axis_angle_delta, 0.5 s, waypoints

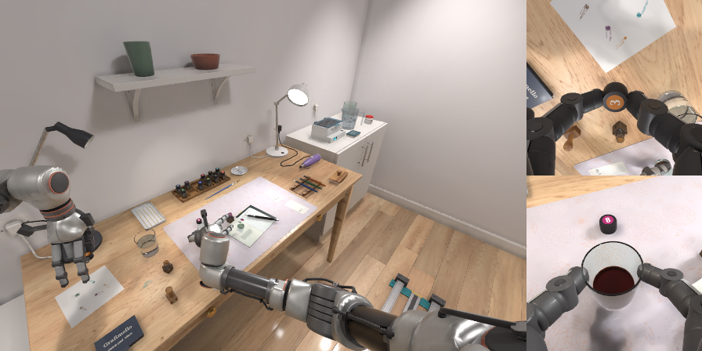R 784 -103 791, 87 -1 -50, 2 -100 5, 40, tips 0 -31 145, 23 96 135, 0 27 146, -23 99 132. L 707 220 914, 0 0 -100, 98 -21 0, 15, tips 0 18 144, 23 -78 145, 0 -15 146, -23 -78 145. Base. Camera 131 -38 1424, 76 -36 -53, -43 -90 0

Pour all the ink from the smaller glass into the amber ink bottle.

right position: -0.1 0.1 4.1; rotation: 0.25 0.61 0.75 0.7; gripper: 2.5; thumb: 0.0 1.4 -0.4; index: 0.0 -0.6 0.4; middle: 0.0 -2.0 -0.6; ring: 0.0 -1.3 0.9
left position: 0.0 0.0 0.0; gripper: 0.0; thumb: 0.0 -2.1 -0.9; index: 0.0 0.0 0.0; middle: 0.0 3.2 -1.7; ring: 0.0 0.0 0.0
base: 0.0 0.0 0.0
